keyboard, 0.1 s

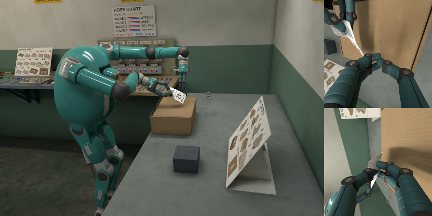R 12 529 1578, 89 43 -16, -42 90 8, 0, tips 0 -7 144, 12 4 145, -12 3 146. L 100 531 1648, -9 91 -41, 17 42 89, 0, tips 0 5 144, 12 -2 146, -12 -2 146. Base. Camera 735, -2 37 93, 100 6 0

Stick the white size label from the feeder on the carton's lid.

R> f7
